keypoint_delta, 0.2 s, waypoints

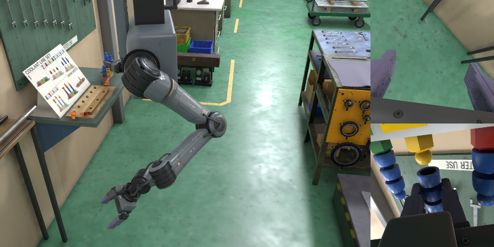R -514 883 2150, -77 1 63, -63 0 -77, 26. L -292 973 922, -67 74 0, -35 -32 88, 94. Base. Camera 1791, 0 53 85, 100 1 0

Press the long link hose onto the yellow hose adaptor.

R501506501484496479517496520 B500500500
